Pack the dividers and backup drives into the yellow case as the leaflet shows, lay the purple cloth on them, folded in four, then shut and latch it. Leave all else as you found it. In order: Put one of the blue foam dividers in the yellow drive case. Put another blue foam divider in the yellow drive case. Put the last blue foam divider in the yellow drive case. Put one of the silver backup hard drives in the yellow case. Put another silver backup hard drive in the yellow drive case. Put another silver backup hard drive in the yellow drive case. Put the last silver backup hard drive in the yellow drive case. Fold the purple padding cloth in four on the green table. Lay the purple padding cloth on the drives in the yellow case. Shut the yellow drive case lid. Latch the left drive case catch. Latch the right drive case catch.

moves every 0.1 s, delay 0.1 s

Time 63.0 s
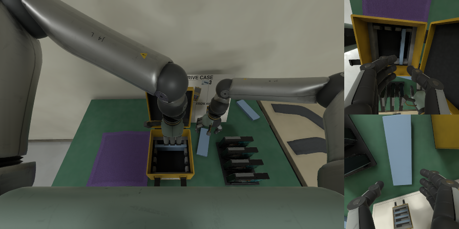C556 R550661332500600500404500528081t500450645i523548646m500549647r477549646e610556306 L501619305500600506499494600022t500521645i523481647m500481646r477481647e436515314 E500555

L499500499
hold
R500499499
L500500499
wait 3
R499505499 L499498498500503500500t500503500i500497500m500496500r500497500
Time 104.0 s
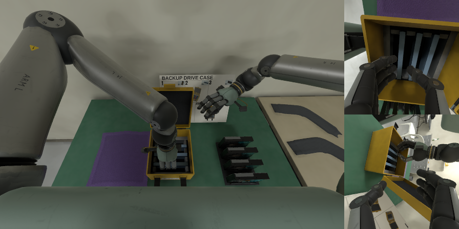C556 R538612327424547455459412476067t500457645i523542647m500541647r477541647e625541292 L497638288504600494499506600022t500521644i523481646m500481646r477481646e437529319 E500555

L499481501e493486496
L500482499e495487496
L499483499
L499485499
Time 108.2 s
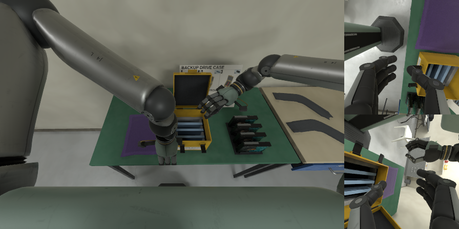C556 R538611327424547455459412476067t500457645i523542647m500541647r477541647e625541292 L497629288504600494499506600022t500521644i523481646m500481646r477481646e435521316 E500555

R505501498503499499500 L498500504500497498500t500502500i500498500m500498500r500498500
R511504495507498498500t500504500i500496500m500496500r500496500 L495501509501494496500t500505500i500495500m500495500r500495500
R518507493511496496500t500507500i500492500m500492500r500492500 L492503515502489494500t500509500i500492500m500492500r500492500
R526510491515494494500t500510500i500489500m500489500r500490500 L491504521502485492500t500511500i500490500m500490500r500490500
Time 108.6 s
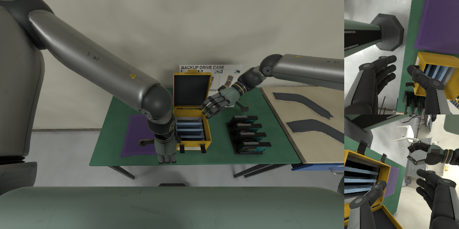C556 R541613326426552457458415469064t500458645i523540647m500539647r477540647e626538289 L496630291508600495492506600027t500523644i523478646m500478647r477478646e427523316 E500555

R535514490519492493500t500511500i500490500m500494500r500494500e512497483 L491505525501480489500t500512500i500488500m500489500r500489500
R542517488521490491500t500504499i500498499m500498499r500498499e517503478 L490505527501477487500t500512500i500488500m500488500r500488500
R546519487522488490500t500501500i500499500m500498500r500499500e518504475 L490505524500476485500t500512500i500488500m500488500r500488500
R548519487523486489500t500503500i500497500m500496500r500496500e517504473 L490505521499475484500t500510500i500490500m500490500r500490500
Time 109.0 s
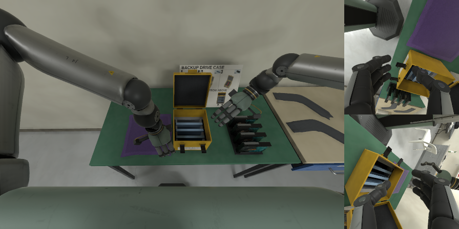C556 R558621322437570467456433441047t500467645i523531646m500532647r477532646e634538279 L493632303525597501463508593053t500536645i523465646m500465647r477465646e406531311 E500555

R547519486522485487500t500503499i500499500m500499500r500499500e516508472 L491505516497476484500i500494500
R547520486521485486500t500509498i500496499m500497499r500496499 L492504512496476483500
R548520487520484486500t500502500i500499500m500498500r500498500 L493504509495477482500
R548520487519483485500t500503500i500498500m500497500r500498500 L493503506493478482500
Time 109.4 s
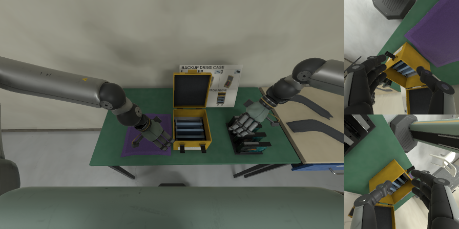C556 R579630317457588482462464414040t500471644i523528646m500529646r477529646e641542264 L490634310546588510436526573068t500543645i523458646m500458647r477457646e385544300 E500555

R548521486518482484500t500498501i500500501m500500501 L494503503492478482500e464525467
R547520487517482483500 L495503501491479481500e469522466
R545520487515483483500 L496503500490480480500e472523465
R541519488512484484500 L497502499489481480500
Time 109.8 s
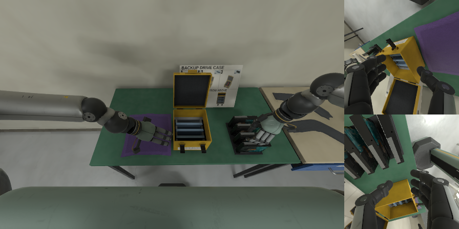C556 R600640313481598500483496402040t500471645i523528647m500528647r477528646e646549249 L488635313565574517428553545069t500544645i523458646m500457647r477457646e371554285 E500555

R536518489510486485500 L497501498488482480500
R527517492507489488500 L497501498487484479500
R515517495504494493500 L497502498487485479500
R505517498502498497500 L497502499487486480500
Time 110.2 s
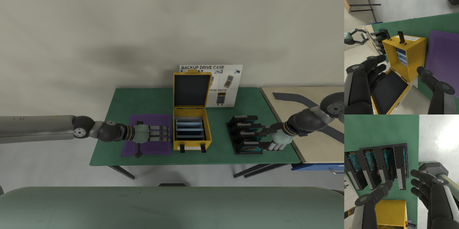C556 R615648310498599511502511401040t500470645i523528647m500529647r477528646e646553240 L488635313579556524440579514069t500544645i523457646m500457647r477457646e365562273 E500555

R501511500 L498501499488489483500
L499500499490492486500
L499500499493495489500
L499500499496497493500
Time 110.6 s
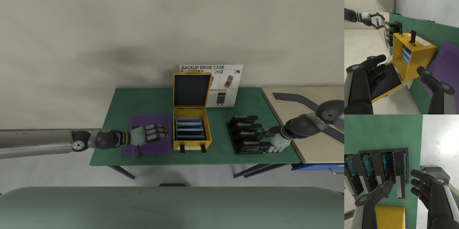C556 R616652310500599512503512401040t500470645i523528647m500529647r477528646e647553241 L487635313587540529460591491069t500544645i523457646m500457647r477457646e363567269 E500555

L500499500498498497500
L500499499
hold
hold
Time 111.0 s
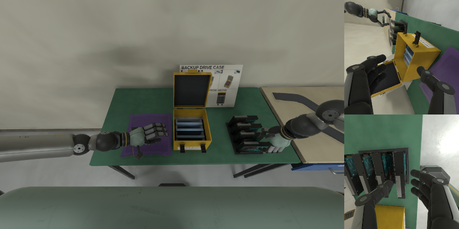C556 R616652310500599512503512401040t500470645i523528647m500529647r477528646e646553241 L487635313588538529464593488069t500544645i523457646m500457647r477457646e363567268 E500555

hold
hold
R500498498
hold
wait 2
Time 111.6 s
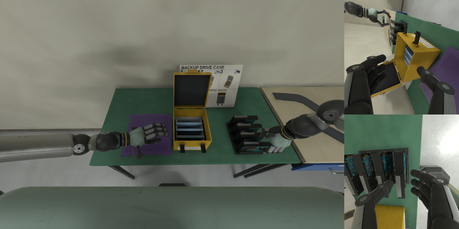C556 R616652310500599512503512401040t500470645i523528647m500529647r477528646e646553240 L487635313588538529464593488069t500544645i523457646m500457647r477457646e363567269 E500555

R497505502
R494511505500501500500
R495516506
R497520504
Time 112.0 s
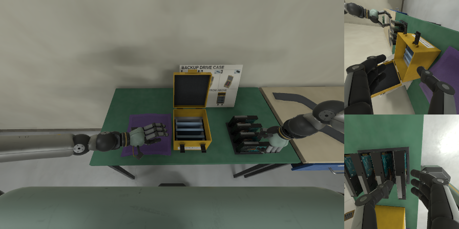C556 R614655311500599512502512401040t500470645i523528647m500529647r477528646e646552245 L487635313588538529464593488069t500544645i523457646m500457647r477457646e363567269 E500555

R498519501
R499514499
R499507498
hold
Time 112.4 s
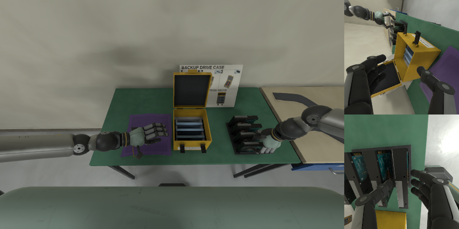C556 R614663312500599512502512401040t500470645i523528647m500529647r477528646e646552249 L487635313588538529464593488069t500544645i523457646m500457647r477457646e363567268 E500555

hold
Rt500502500i500497499m500497499r500499500
Rt500505500i500494499m500494499r500495500
Rt500509500i500491500m500490500r500492500
